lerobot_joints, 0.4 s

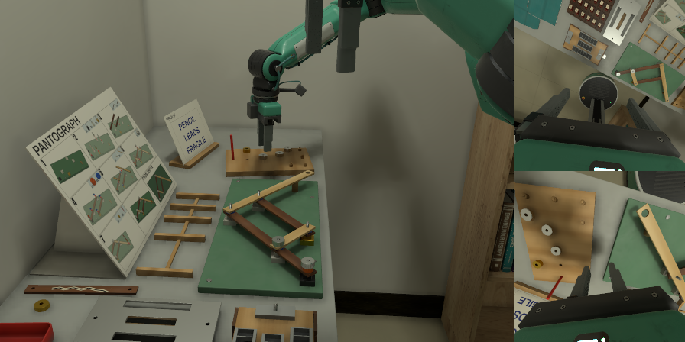R joints 26 86 -52 106 -103 66 15, 431 -545 883, 2 -1 -100, -11 99 -1, 35. L joints 91 26 -65 108 100 -114 85, 493 73 1237, 0 0 -100, 0 -100 0, 110. Torso joints 718. Base. Camera 723 699 1361, -20 -90 -40, -98 21 0
{"right_j1.pos": 26.4, "right_j2.pos": 85.7, "right_j3.pos": -51.9, "right_j4.pos": 106.3, "right_j5.pos": -102.5, "right_j6.pos": 66.1, "right_j7.pos": 15.4, "right_grip.pos": 31, "left_j1.pos": 91.3, "left_j2.pos": 25.9, "left_j3.pos": -65.0, "left_j4.pos": 108.2, "left_j5.pos": 99.6, "left_j6.pos": -113.9, "left_j7.pos": 84.6, "left_grip.pos": 100, "t1.pos": 717.8, "forward.pos": 0.0, "left.pos": 0.0, "turn_left.pos": 0.0}

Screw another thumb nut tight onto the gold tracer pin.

{"right_j1.pos": 23.9, "right_j2.pos": 90.4, "right_j3.pos": -53.0, "right_j4.pos": 95.7, "right_j5.pos": -93.9, "right_j6.pos": 60.6, "right_j7.pos": -13.3, "right_grip.pos": 31, "left_j1.pos": 91.3, "left_j2.pos": 25.9, "left_j3.pos": -65.0, "left_j4.pos": 108.2, "left_j5.pos": 99.6, "left_j6.pos": -113.9, "left_j7.pos": 84.5, "left_grip.pos": 100, "t1.pos": 717.7, "forward.pos": 0.1, "left.pos": 0.0, "turn_left.pos": 0.0}
